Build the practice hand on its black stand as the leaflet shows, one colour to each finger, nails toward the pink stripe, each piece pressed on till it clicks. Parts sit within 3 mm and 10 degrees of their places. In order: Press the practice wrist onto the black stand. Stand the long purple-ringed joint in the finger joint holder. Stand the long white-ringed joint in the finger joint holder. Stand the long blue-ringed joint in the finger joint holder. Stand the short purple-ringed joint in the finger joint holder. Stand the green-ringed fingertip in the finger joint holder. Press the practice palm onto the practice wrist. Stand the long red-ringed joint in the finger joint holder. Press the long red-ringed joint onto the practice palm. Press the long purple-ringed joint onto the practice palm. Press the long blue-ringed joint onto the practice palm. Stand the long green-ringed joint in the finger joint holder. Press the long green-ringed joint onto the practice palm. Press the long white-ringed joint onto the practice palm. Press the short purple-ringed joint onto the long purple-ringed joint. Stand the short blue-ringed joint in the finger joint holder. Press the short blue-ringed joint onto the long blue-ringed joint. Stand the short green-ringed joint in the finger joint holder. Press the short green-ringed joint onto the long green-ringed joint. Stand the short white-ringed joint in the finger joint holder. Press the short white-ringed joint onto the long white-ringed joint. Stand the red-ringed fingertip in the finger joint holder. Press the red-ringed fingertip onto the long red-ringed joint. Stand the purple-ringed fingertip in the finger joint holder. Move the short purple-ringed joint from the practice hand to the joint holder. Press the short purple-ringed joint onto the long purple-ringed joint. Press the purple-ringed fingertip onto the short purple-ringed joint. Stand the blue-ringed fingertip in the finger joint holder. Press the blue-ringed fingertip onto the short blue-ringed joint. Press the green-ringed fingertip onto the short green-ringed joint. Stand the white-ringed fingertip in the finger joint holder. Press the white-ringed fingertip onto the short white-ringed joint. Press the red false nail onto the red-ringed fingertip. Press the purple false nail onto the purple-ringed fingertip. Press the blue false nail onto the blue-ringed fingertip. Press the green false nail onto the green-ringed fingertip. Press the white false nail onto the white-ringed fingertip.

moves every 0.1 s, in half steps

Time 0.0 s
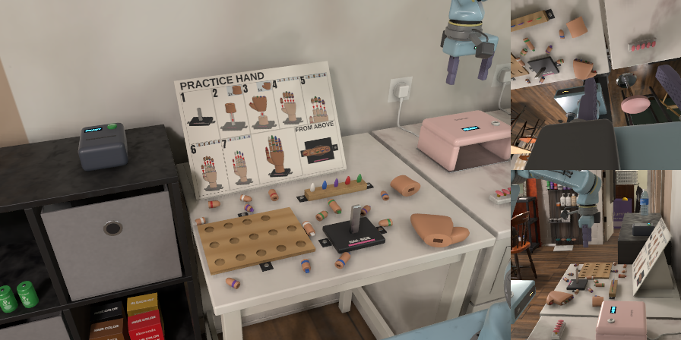C529 R606578476500600500596500529072e603515396

hold
R500494500
R500480500e500482500
R500464500e500464500
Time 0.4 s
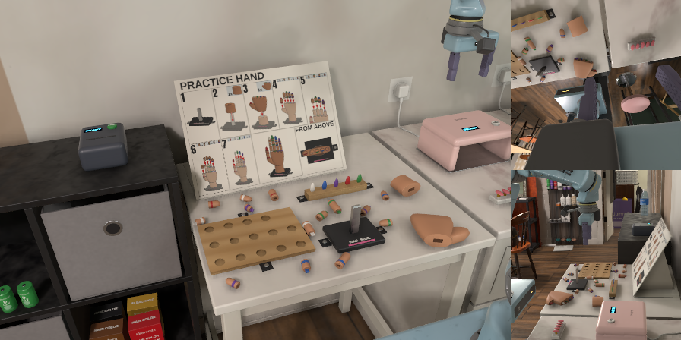C529 R606575476500600500596500529072e603514395

R500458500e500456500
R500460500e500458500
R500468500e500464500
R500484500e500480500
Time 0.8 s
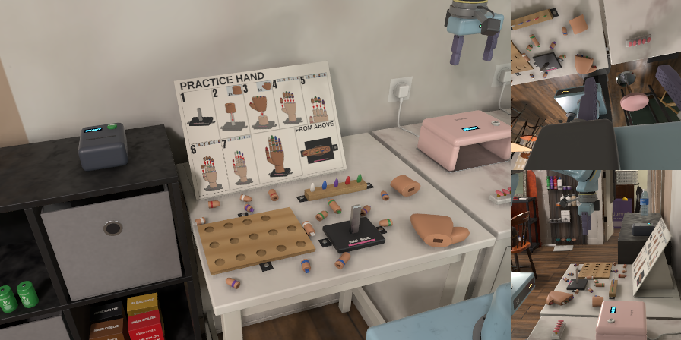C529 R606567476500600500596500529072e603504395

hold
hold
hold
hold
hold
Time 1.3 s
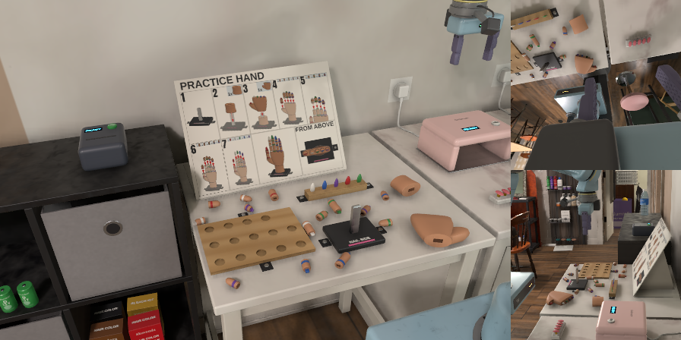C529 R606567476500600500596500529072e603504396

B500507500
B500521500
B500536500
B500547500
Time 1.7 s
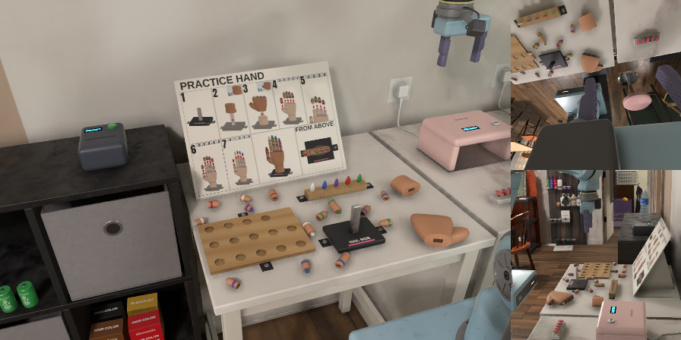C529 R596567473500600500596500529072e595504393

B500553500
B500552501
B500546501
B500535500
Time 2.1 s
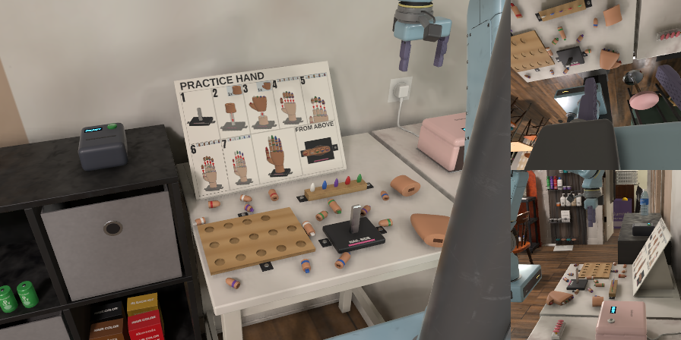C529 R575567467500600500596500529072e574504387

B500521500
hold
hold
hold
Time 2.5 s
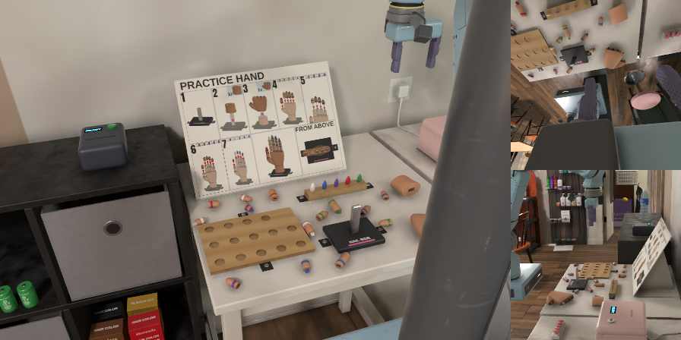C529 R572567466500600500596500529072e569504385

hold
hold
hold
R501504502500504500500
R504512502497514499500
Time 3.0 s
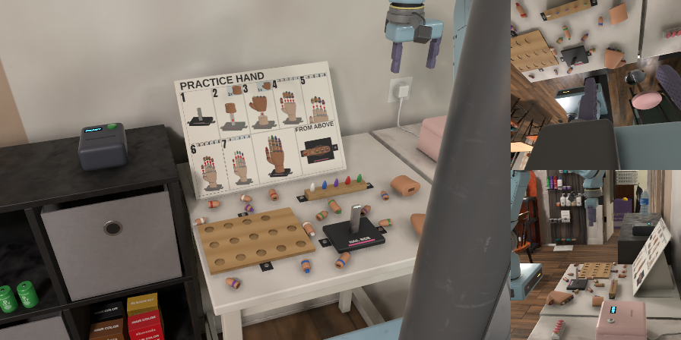C529 R572568466500600499596500526072e569504385

R509528506495532496500
R514542510491550494500
R517556515490566492500
R521564517491576489500
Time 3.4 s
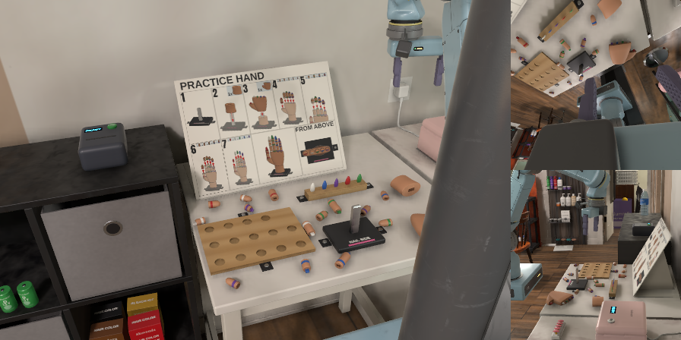C529 R575578468503600492599496486072e567507392

R523568516490580485500
R523568516492580484500
R521568517494580483500
R523566516492578481500
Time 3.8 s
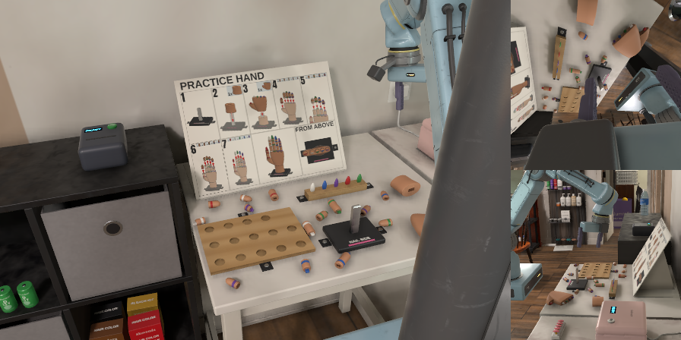C529 R579591471508598484577484438072e564514403

R523568516493578478500
R523568516495578477500
R521566517497578473500
R521566517498578471500
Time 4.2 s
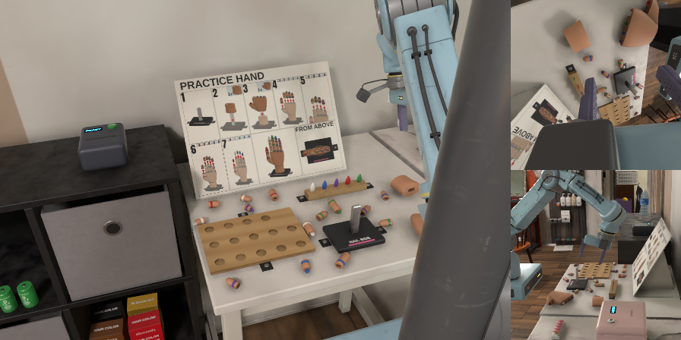C529 R585608476513595472517470406072e559526416

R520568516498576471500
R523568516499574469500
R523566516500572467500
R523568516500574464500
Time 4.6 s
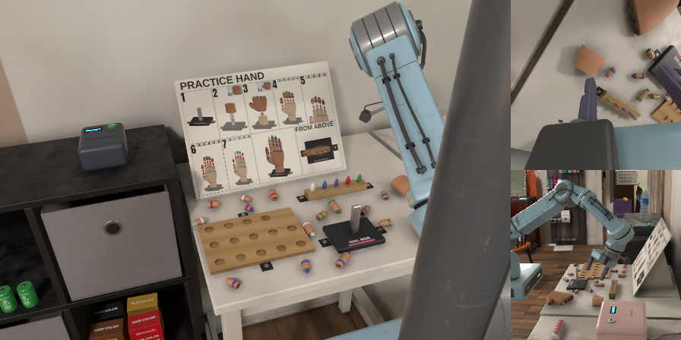C529 R589621479517591463463471411072e553541427

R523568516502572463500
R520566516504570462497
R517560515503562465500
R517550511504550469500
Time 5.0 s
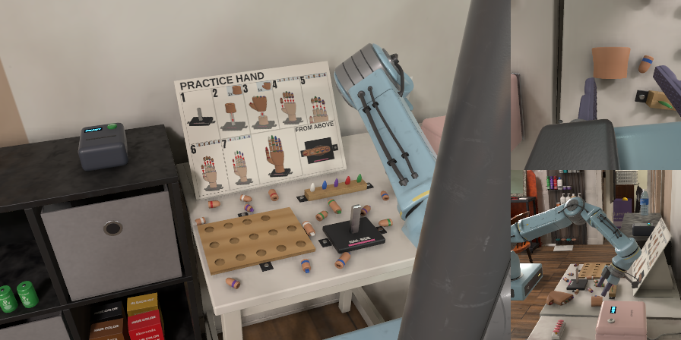C529 R594636482521586454416492447069e550560437

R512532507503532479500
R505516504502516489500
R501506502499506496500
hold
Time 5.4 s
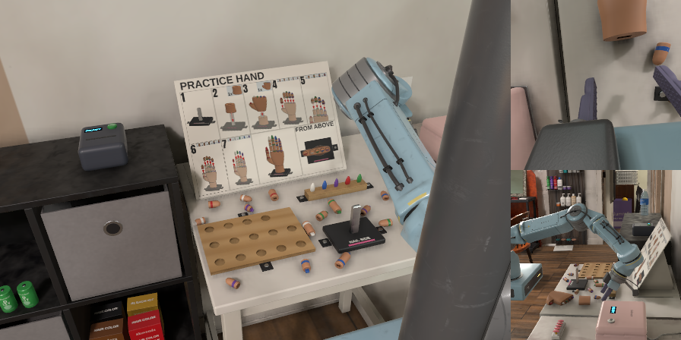C529 R595640483523585452410500457069e550567439

R500500500500500500500
hold
R501500497
R502500489
R504500476
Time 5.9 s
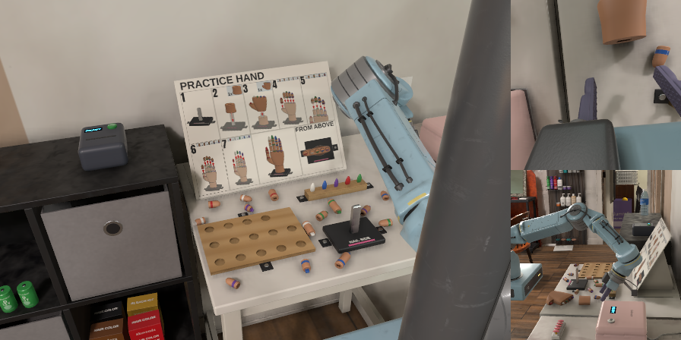C529 R595640481523585452410500457069e550566439

R508498454501502502500
R512498437501504502500
R509500444
R504500466500502500500
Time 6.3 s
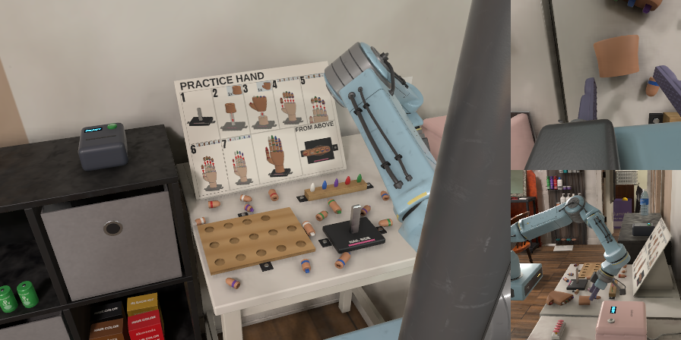C529 R597640470521585452409500459069e546559435

R502500484
hold
hold
hold
hold
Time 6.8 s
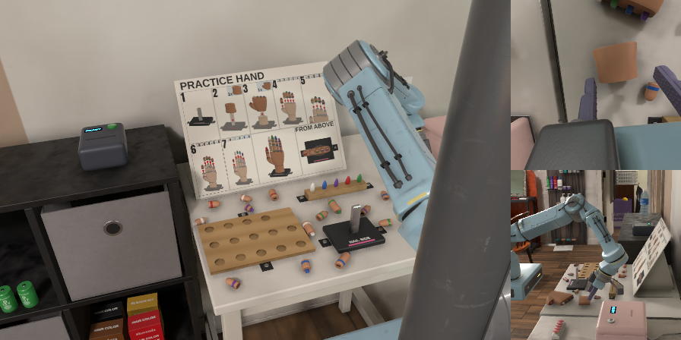C529 R597640469521585452409500459069e545558435

hold
R501500502
hold
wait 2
R502504496500502500500
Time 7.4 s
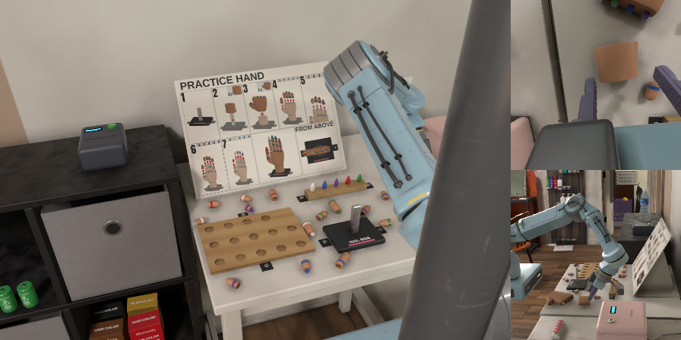C529 R598640469521585452409500459069e545558435

R506510491500504500500
R509522485499504498500
R510532482
R506528484500502500500
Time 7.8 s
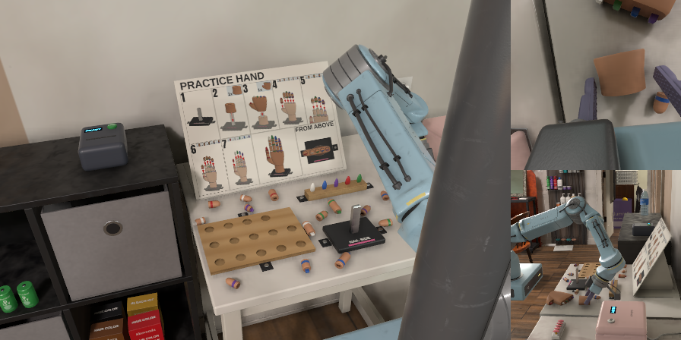C529 R599645466521585451408500462069e545560436

R503516491500500500480
R501506494500500500500
hold
R500500500
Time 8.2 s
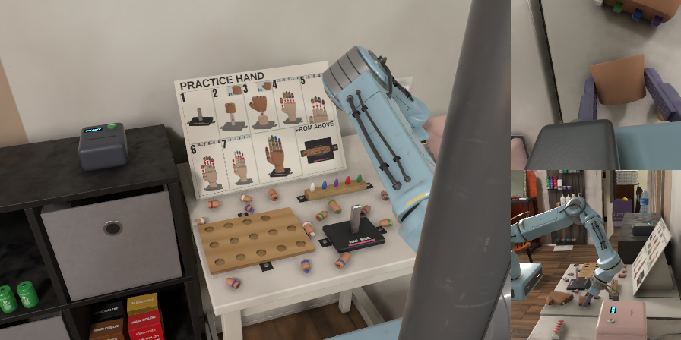C529 R600646465520585451407500462055e545561436

hold
hold
R500500500500500500490
R500494500
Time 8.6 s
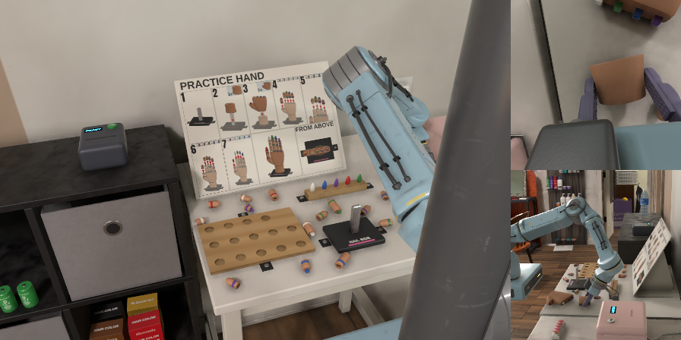C529 R600646465520585451407500462055e545561436

R500484500500498500500
R495458496498492504500
R487434492494484509500
R476416482488468518500
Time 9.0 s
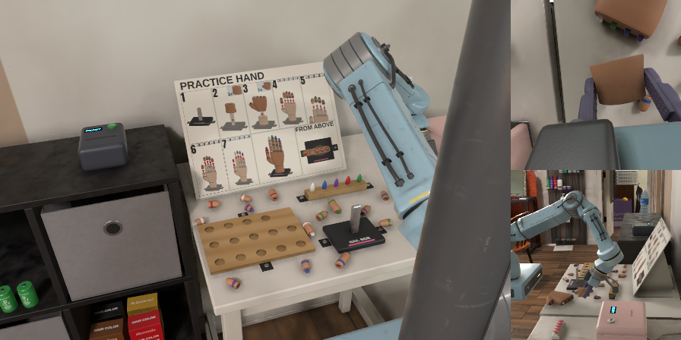C529 R598636464521584450412495454055e545554433

R465412475479452526500
R457420471473442532500
R453440468470440534500
R453464468469438537500
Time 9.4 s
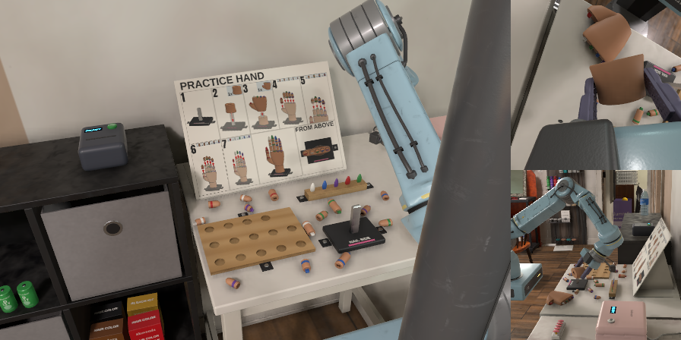C529 R589620457524579444444464425055e544539424

R452484470468438540500
R452498470468440540500
R453500468470442541500
R452500467468444542500
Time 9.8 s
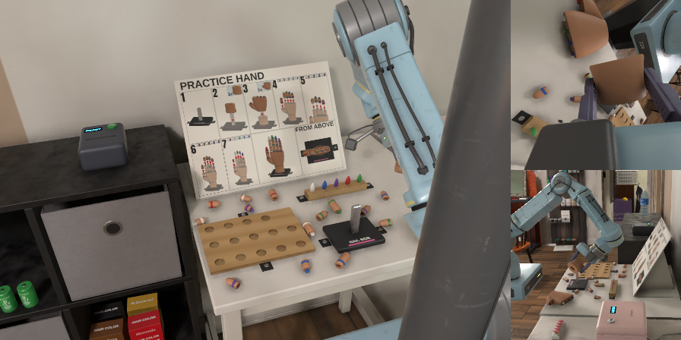C529 R579619451527574439489439421055e545533419

R452500467467444545500
R453502468467444545500
R454502470467446545500
R452500470466448546500
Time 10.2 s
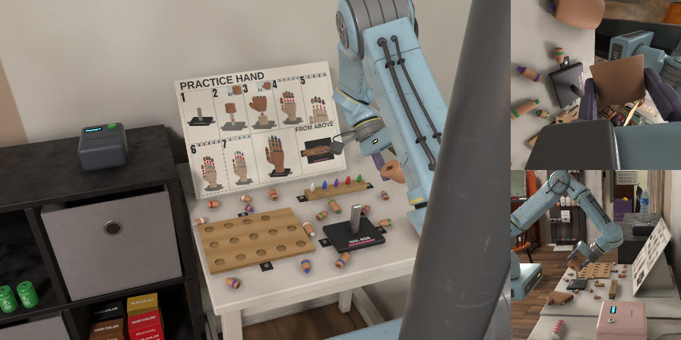C529 R568619443530567432548428450055e545531417

R453500468465450549500
R452500467465450549500
R453500468464452552500
R453500468464454552500
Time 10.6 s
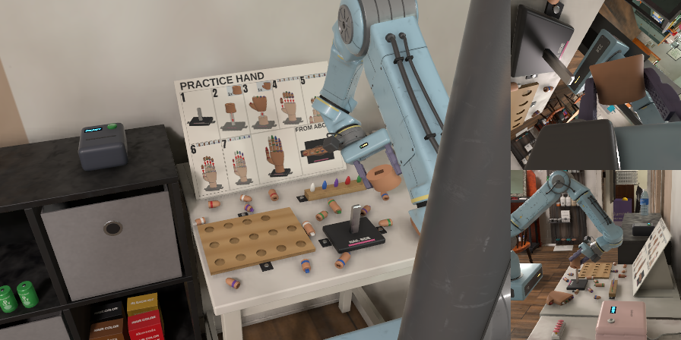C529 R558619436532560427584446493055e546530417

R453502468464454552500
R453500468464456552500
R454500470464460552500
R465502475471468543500
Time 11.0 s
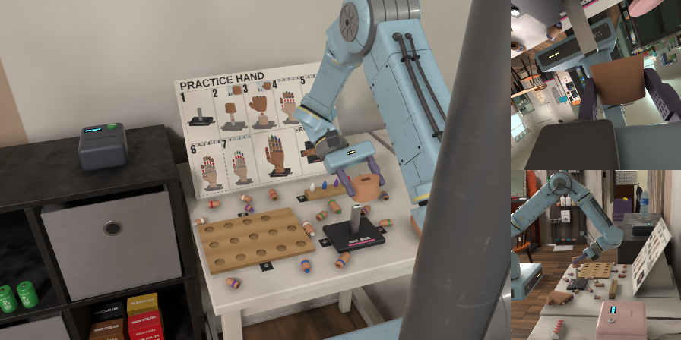C529 R548619429535553422594485532055e547531418

R474502481477476531500
R483502489486488519500
R492504495494496509500
R497504499499498503500
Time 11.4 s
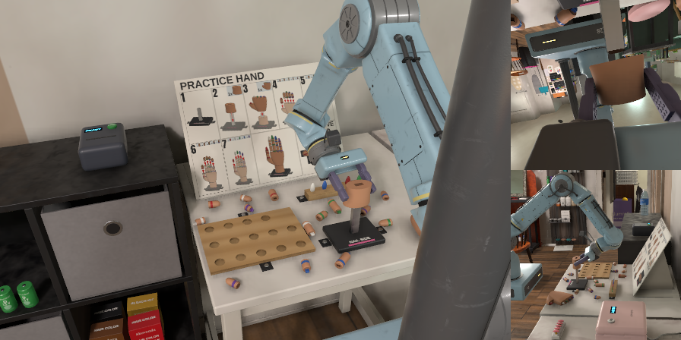C529 R545620427535550421592500540055e547532419

hold
hold
hold
R503502501
R503504501501502497500
